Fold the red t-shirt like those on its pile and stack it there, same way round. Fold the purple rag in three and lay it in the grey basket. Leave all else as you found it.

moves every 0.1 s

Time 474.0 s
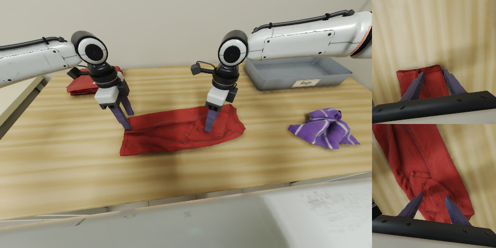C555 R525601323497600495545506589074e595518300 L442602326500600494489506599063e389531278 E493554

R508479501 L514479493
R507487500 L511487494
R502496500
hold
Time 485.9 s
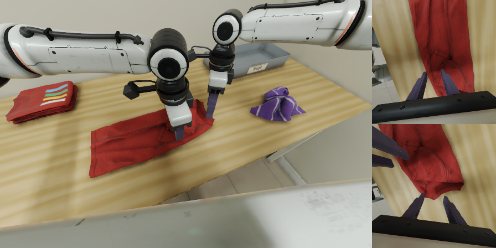C555 R522595334498600492516508598062e589518303 L492594308499600508466492594045e418523293 E493554

R492498519500483500500 L502498502500488499500
R492498518500483500495e483501506 L502498502500488500497
R493497517500483501500e484500505 L503499502500487500500
R493498516500483501496e484501505 L504499503500487499500
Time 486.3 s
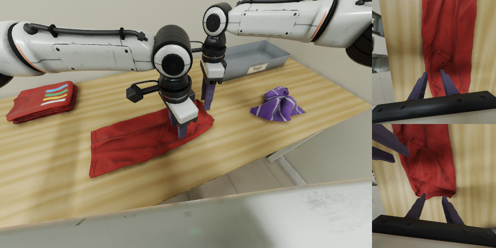C555 R519594342500600491490509599053e581519306 L493593309498600508449492586042e420522293 E493554

R493499515500483500500 L504499503500488499500
R493498514500483500496 L504499503501488499497
R494498512500483501500 L503500502501487500500
R495499511500483501496 L504499503500487500500
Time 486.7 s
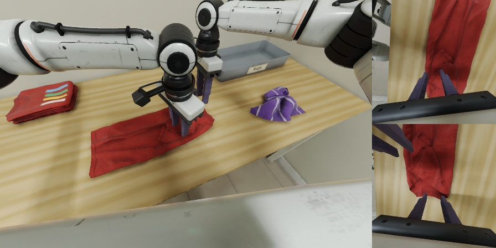C555 R516593348501600490464509593045e574521308 L494593310497600508433492574039e422522294 E493554

R496500509500482500500 L505499503500488499500
R497499508500482500496 L504500503501488499497
R497499506500483501500 L504500503501488499500e505495500
R498500504499483501500 L505500503500487499500e508497501
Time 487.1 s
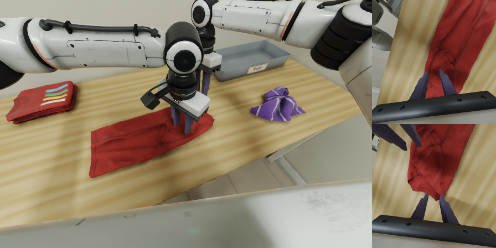C555 R514593352503599490441510580037e569522309 L496593311497600509420492560036e424521294 E493554

R498500503499483501500 L506500504500487499500e507498501
R498500503499483501500 L506500504501487499500e507499501
R498500501499483502500 L507500504502487499500
R498500501499483502500e499499499 L508500505502486499500
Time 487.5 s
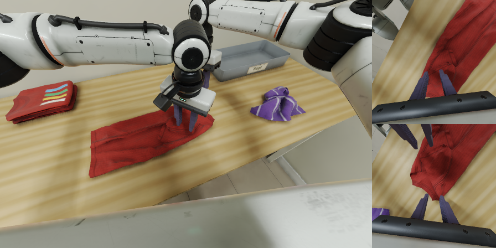C555 R514593353504599489421510561037e567523310 L499593313496600509410493542036e428520295 E493554

R499501501499482502500 L509500506501486499500
R499501501499482502500 L510501506501486498500
R499501501499483502500 L510501506501486498500
R498500501499483502500 L511501506502487499500
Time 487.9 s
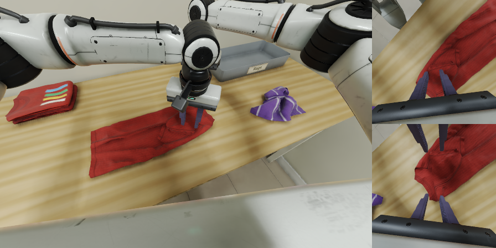C555 R513593353504599489408508538037e566524310 L503593316496599510403494522036e432521295 E493554

R498501501499483502500 L512501506502487499500
R499502501499483502500 L513501507501487498500
R499501501499483502500 L513501508501486498500
R499501500499482502500e498499500 L514502507501486499500
